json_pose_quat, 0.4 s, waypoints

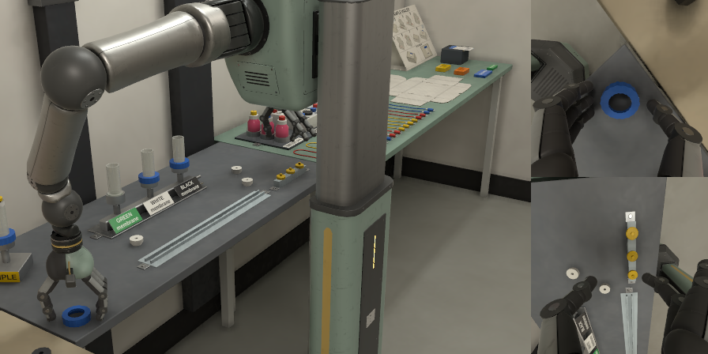R 314 -382 140, -2 0 -100, -100 0 2, 66, tips 0 -43 145, 23 103 129, 0 41 146, -23 102 129. L 257 506 22, -1 0 -100, 71 71 0, 79, tips 0 50 145, 23 -46 147, 0 -47 147, -23 -46 147. Base. Camera -738 1305 806, 51 -77 -38, -84 -55 -1
{"right": {"position": [0.314, -0.382, 0.140], "rotation": [0.006, 0.707, -0.707, -0.008], "gripper": 0.066, "thumb": [0.000, -0.043, 0.145], "index": [0.023, 0.103, 0.129], "middle": [0.000, 0.041, 0.146], "ring": [-0.023, 0.102, 0.129]}, "left": {"position": [0.257, 0.506, 0.022], "rotation": [0.005, -0.383, -0.924, 0.000], "gripper": 0.079, "thumb": [0.000, 0.050, 0.145], "index": [0.023, -0.046, 0.147], "middle": [0.000, -0.047, 0.147], "ring": [-0.023, -0.046, 0.147]}, "base": [0.000, 0.000, 0.000]}

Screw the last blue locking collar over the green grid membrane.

{"right": {"thumb": [0.000, -0.042, 0.145], "index": [0.023, 0.103, 0.128]}, "left": {"position": [0.257, 0.505, 0.020], "gripper": 0.052, "thumb": [0.000, 0.039, 0.145], "index": [0.023, -0.027, 0.147], "middle": [0.000, -0.027, 0.147], "ring": [-0.023, -0.027, 0.147]}}
